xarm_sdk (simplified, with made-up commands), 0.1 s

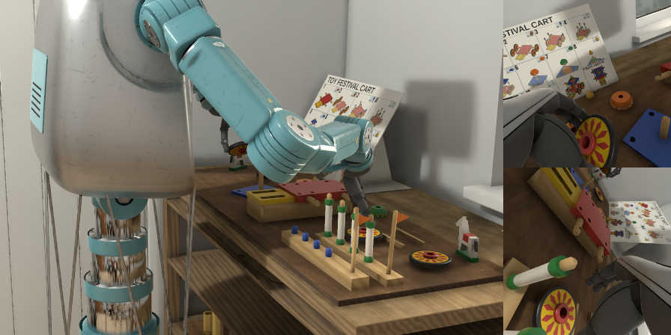R 481 -196 831, 32 -12 -94, 34 94 0, 94, tips 15 -8 124, 21 101 126, 4 102 125. L 419 340 871, 0 -43 -91, -100 0 0, 74, tips 15 -3 124, 21 -92 126, 4 -92 125. Base. Camera -366 -1599 1307, 38 90 -23, 92 -38 2
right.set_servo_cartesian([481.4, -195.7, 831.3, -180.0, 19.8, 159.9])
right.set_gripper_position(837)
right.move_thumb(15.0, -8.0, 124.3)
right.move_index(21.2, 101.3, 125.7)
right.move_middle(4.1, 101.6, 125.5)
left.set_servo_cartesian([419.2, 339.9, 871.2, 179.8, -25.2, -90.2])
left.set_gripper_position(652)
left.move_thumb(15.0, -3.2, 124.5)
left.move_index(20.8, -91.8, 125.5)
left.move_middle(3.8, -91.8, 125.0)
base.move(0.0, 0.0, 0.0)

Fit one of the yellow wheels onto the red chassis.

right.set_servo_cartesian([481.3, -195.7, 831.2, -180.0, 19.8, 159.9])
right.move_thumb(15.2, -7.6, 124.8)
right.move_index(21.2, 101.6, 125.9)
right.move_middle(4.1, 101.6, 125.8)
left.set_servo_cartesian([437.4, 307.8, 873.5, 180.0, -34.4, -90.3])
left.set_gripper_position(521)
left.move_thumb(15.4, -21.7, 124.3)
left.move_index(20.3, -79.9, 125.8)
left.move_middle(4.1, -86.0, 125.2)
base.move(-0.2, -0.2, 0.0)
